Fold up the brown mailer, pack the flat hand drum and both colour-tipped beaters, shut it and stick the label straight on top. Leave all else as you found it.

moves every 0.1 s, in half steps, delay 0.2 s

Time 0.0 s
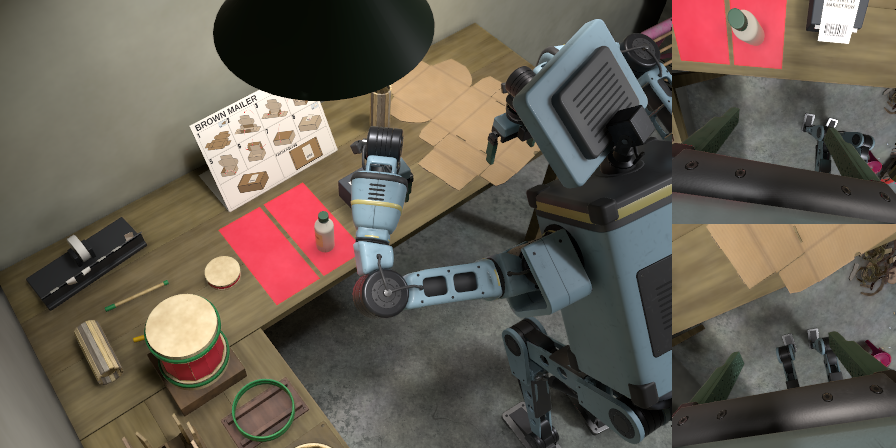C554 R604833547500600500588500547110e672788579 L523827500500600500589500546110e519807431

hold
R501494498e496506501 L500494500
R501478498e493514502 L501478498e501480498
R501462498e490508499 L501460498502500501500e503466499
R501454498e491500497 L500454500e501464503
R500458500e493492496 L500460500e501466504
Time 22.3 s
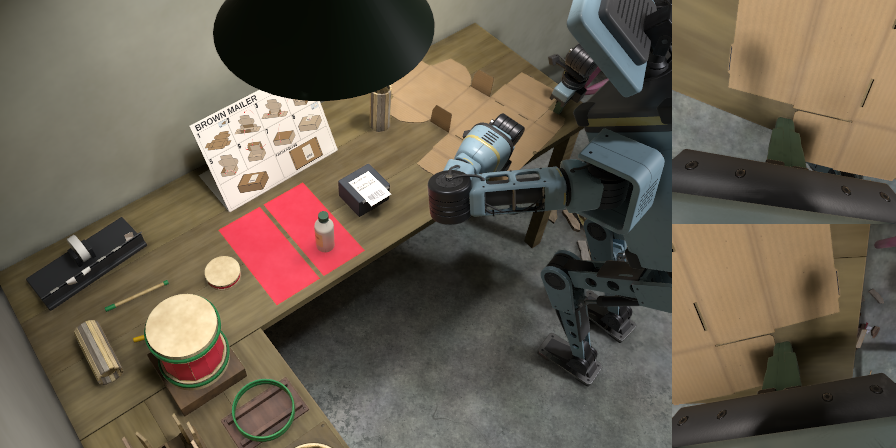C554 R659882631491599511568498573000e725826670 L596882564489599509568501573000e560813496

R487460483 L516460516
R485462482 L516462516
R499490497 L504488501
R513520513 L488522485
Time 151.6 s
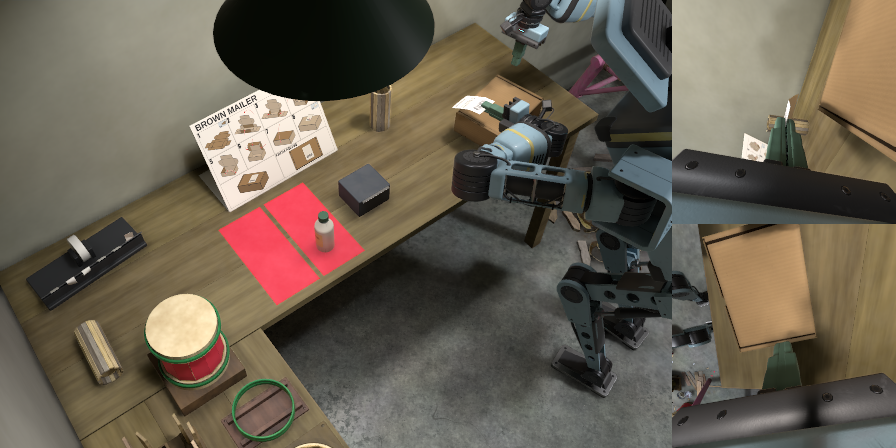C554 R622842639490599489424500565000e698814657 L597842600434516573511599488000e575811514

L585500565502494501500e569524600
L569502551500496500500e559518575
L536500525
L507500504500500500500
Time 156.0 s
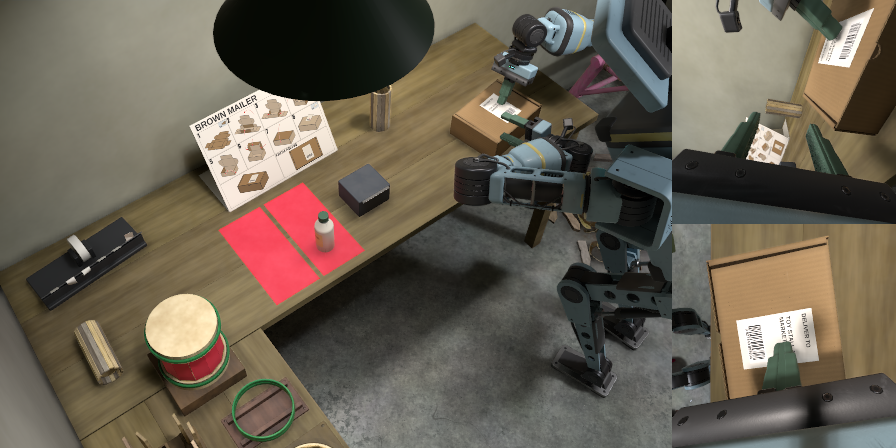C554 R613862621475593472424500565000e698831652 L605845581430516570511599489060e575817510

R538492471 L499498502
R532508475
R515516488 L500500500
R503520497
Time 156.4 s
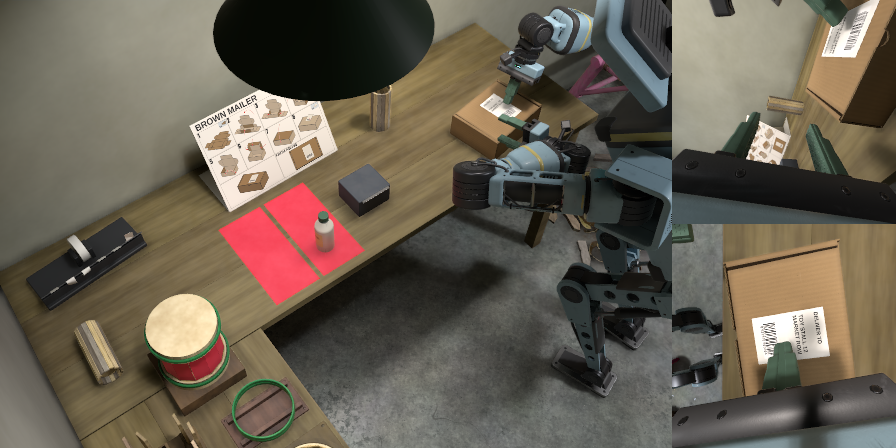C554 R617859618476593472424500565000e700831653 L603844579430516570511599489060e575817508

R501522498
hold
R502506501
R503488503
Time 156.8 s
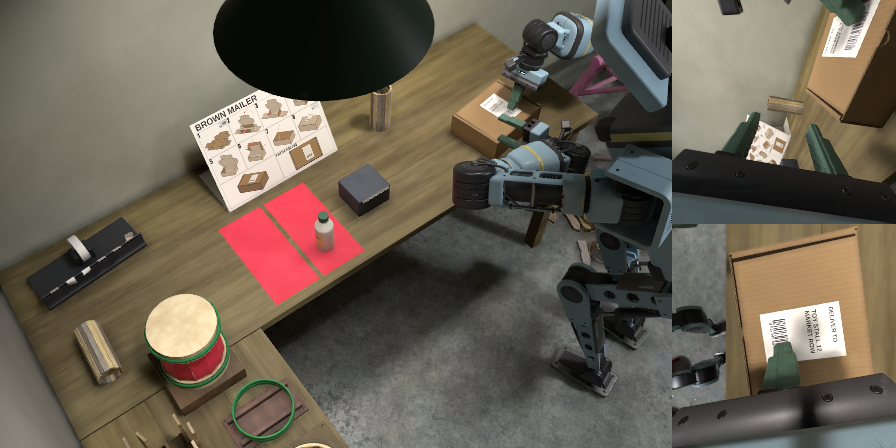C554 R619863616475593472424500565000e702833653 L603844579430516569511599489060e575817509

R508466509501500498540
R509450516503500499540
R513446524506500496540
R522444546512500489540e499450516
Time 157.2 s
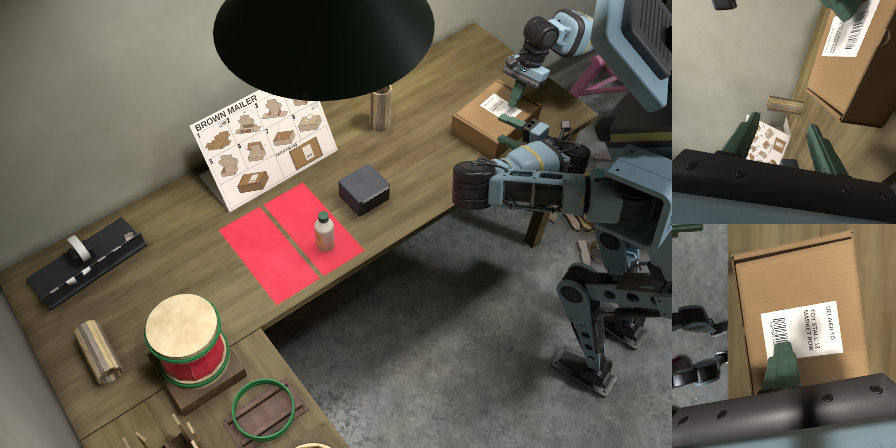C554 R620859617476593472424500565002e702832654 L603844579430516569511599489060e575817509

R529442565518500485540e502440518
R532442572518500483500e504428518
R530444567518500483500e509420518
R519466543512500489500e509444511
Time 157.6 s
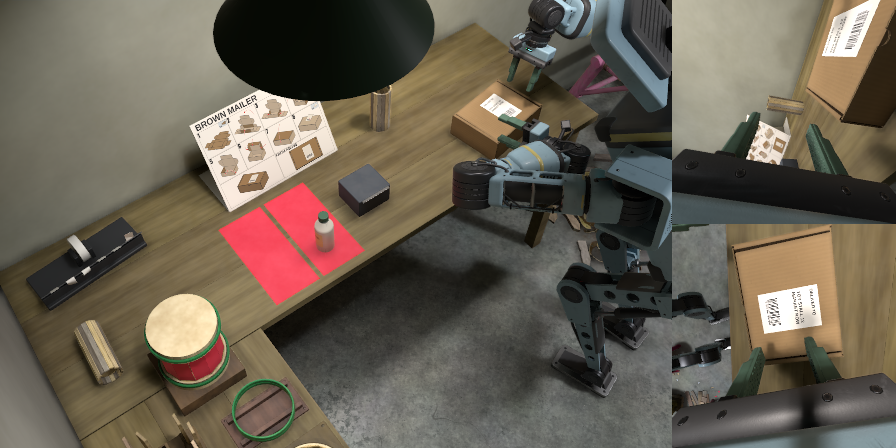C554 R625847626482596480424500565059e702822657 L603844579430516569511599489060e575817509

R506488515506500496500e503478503
Re500498500
R500500500
R498504493497500501460
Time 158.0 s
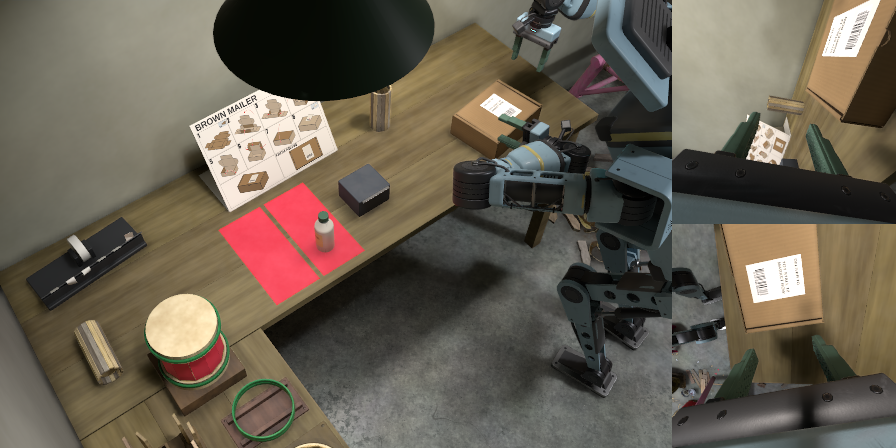C554 R629839636491599489424500565071e704810660 L603844579430516569511599489060e575817508

R485522459490504509460
R472540423483508518460
R466548408479510518460
R465548412480510516461e488548485
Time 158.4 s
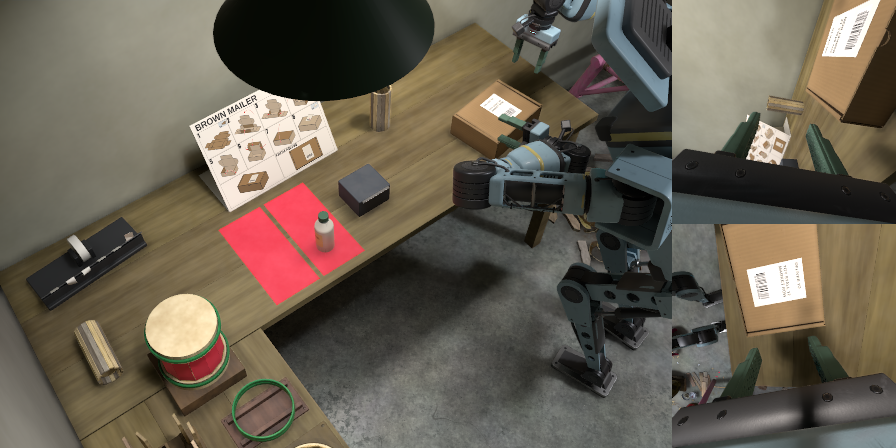C554 R628841632488598486425500566054e703812659 L603844579430516569511599489060e575817509

R468554432487506513500e488540485
R471558454494502506500e486534485
R479550474
R488542485
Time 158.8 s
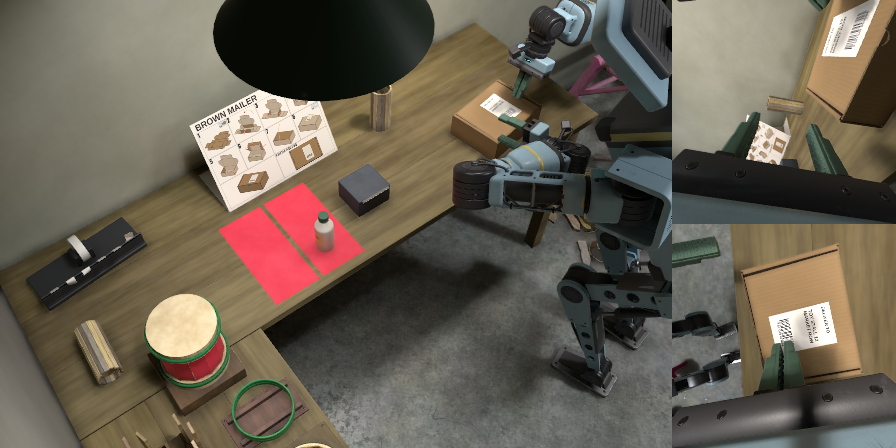C554 R620853614475594475429500571000e701823656 L603844579430516569511599489060e575817509

R494534494
R498528499
R499514502
hold
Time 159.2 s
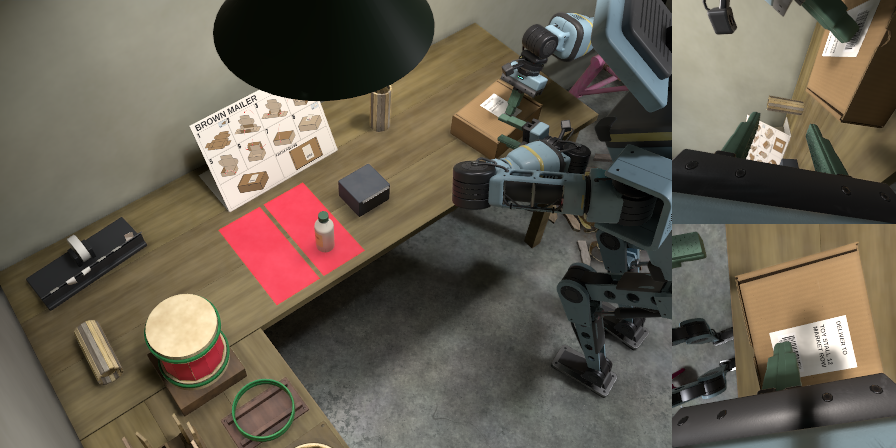C554 R617862610474593474429500571000e699828654 L603844579430516569511599489060e575817509

hold
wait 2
R504490506
R508470509500502500540
R513452513502500501540
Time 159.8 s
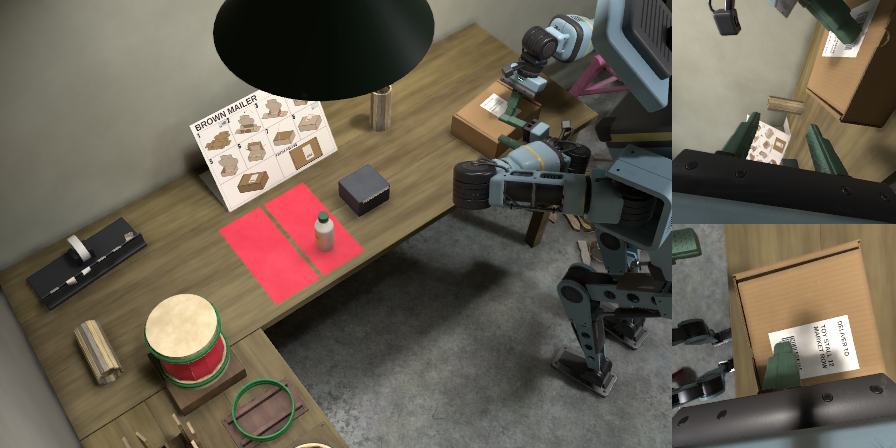C554 R617863610474593474429500571000e699828654 L603844579430516569511599489060e575817509

R519450519503500497540
R531450538507500492540
R544454555510500489537
R553454562513500487500
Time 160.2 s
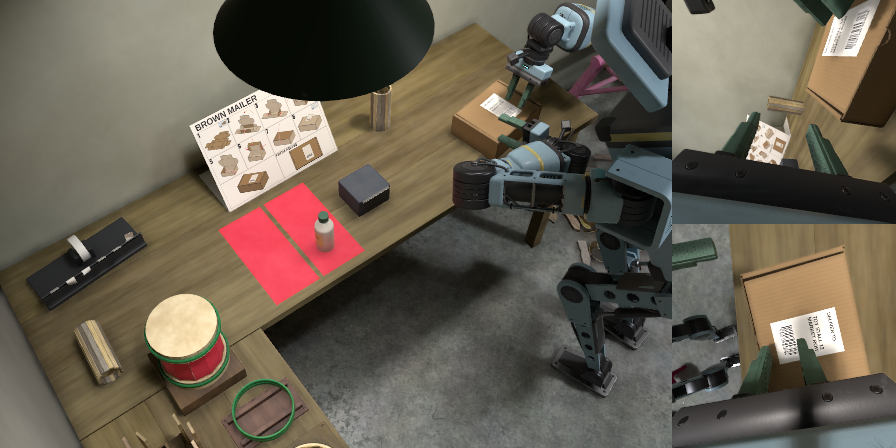C554 R620853614475594476430500571041e700824656 L603844579430516569511599489060e575817509

R554454563513500486500
R554454565513500486500e531454519
R549458559513500487500e532450517
R531472538509500492500e521462512
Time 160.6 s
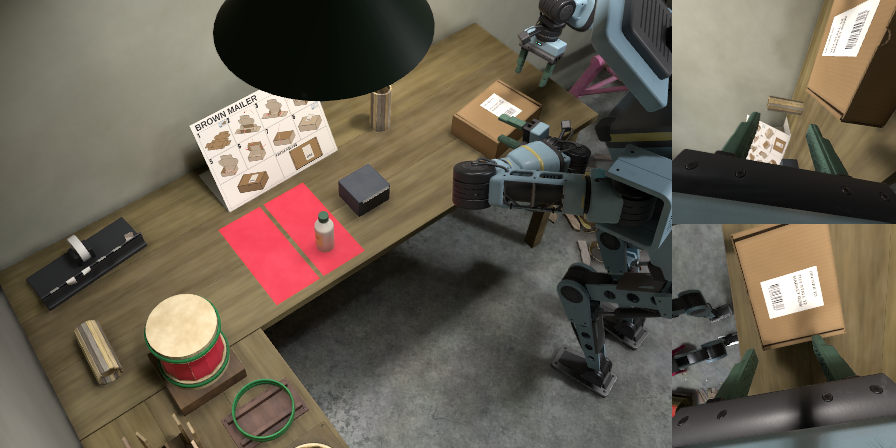C554 R632843627484598485430500571070e707816660 L603844579430516569511599489060e575817509

hold
R500502500501500498500
hold
R500500500
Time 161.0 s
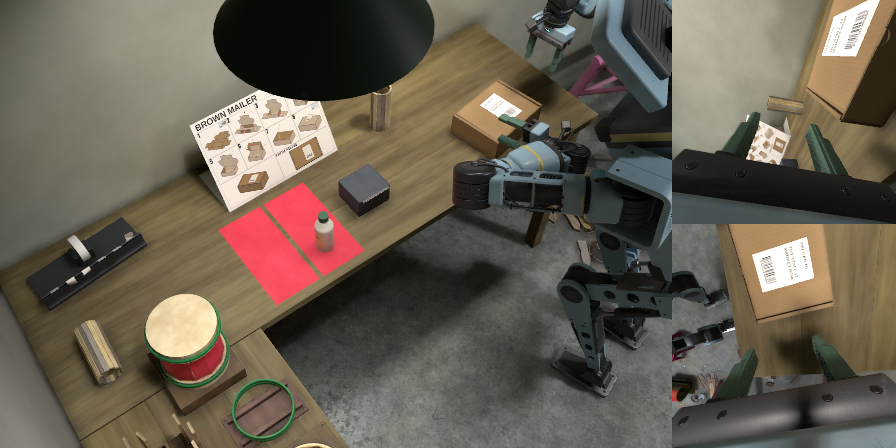C554 R637838634489599490430500571070e711809663 L603844579430516569511599489060e575817509

hold
hold
hold
hold
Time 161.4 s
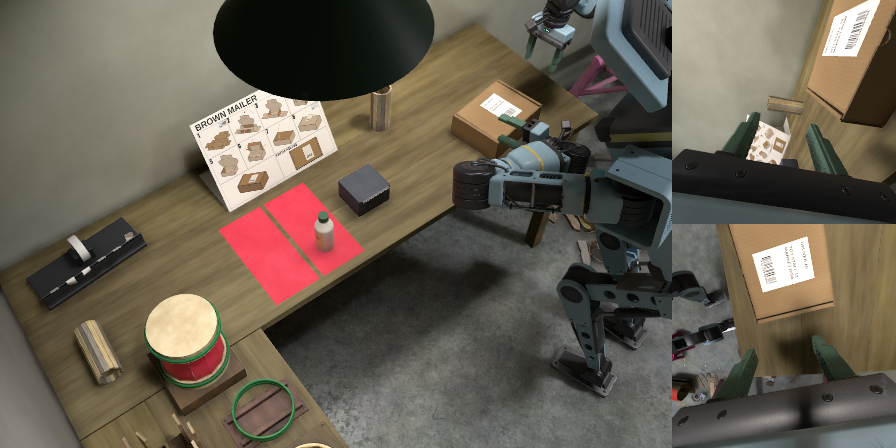C554 R637838634490599490430500571070e711809663 L603844579430516569511599489060e575817509

hold
hold
hold
hold
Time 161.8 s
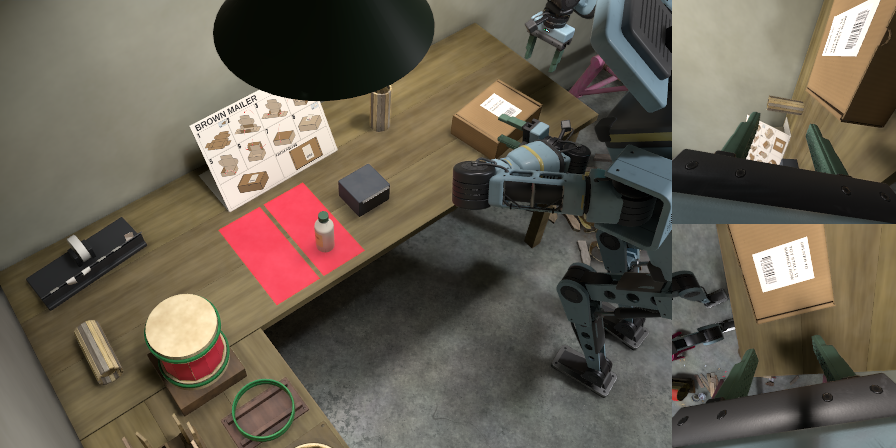C554 R637838634489599490430500571070e711809663 L603844579430516569511599489060e575817509

done
